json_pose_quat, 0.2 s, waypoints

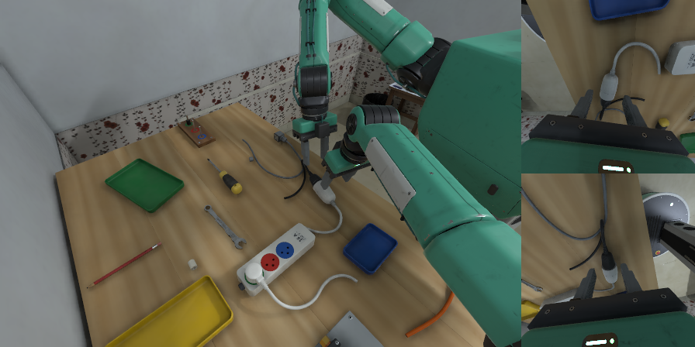R 402 -214 94, -1 26 -97, -100 -6 -1, 47. L 394 -115 94, 2 -26 -97, 100 7 0, 56. Base. Camera 705 246 554, -21 -69 -70, -95 32 -3
{"right": {"position": [0.402, -0.214, 0.094], "rotation": [0.093, -0.723, 0.678, 0.093], "gripper": 0.047}, "left": {"position": [0.394, -0.115, 0.094], "rotation": [0.095, 0.677, 0.724, -0.090], "gripper": 0.056}, "base": [0.000, 0.000, 0.000]}

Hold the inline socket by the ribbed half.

{"right": {"position": [0.401, -0.208, 0.084], "rotation": [0.091, -0.723, 0.678, 0.094]}, "left": {"position": [0.395, -0.115, 0.083]}}
